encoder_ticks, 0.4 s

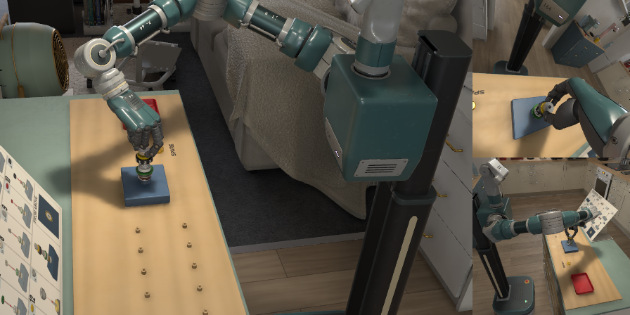R joints 114 24 -123 74 -27 88 68, 513 -55 125, 0 0 -100, -84 54 0, 17, tips 16 31 124, 24 63 125, 6 63 125, -10 40 61, -21 39 56. Torso joints 635. Base. Camera 504 1054 894, -14 -80 -58, -99 13 7
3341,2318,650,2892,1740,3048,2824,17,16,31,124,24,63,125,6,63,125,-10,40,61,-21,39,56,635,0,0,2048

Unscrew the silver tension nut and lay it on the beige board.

3316,2184,688,2834,1536,3296,2343,2,16,42,121,23,56,123,6,57,123,-10,41,58,-21,40,52,635,0,0,2048
